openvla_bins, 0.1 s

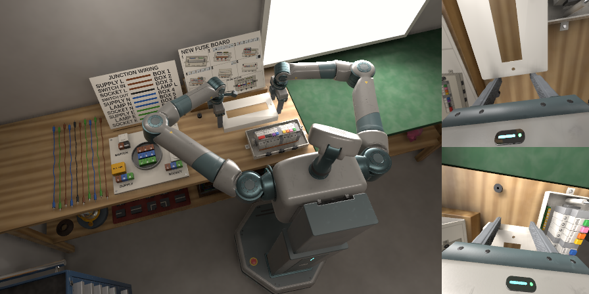R 289 -221 1616, 4 46 89, 25 85 -46, 80. L -15 -147 1587, 3 47 88, 25 85 -46, 80. Base. Camera 1408, -3 -47 -88

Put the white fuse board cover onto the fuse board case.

141 136 116 128 128 128 160 142 135 116 128 128 128 158 128 128 128
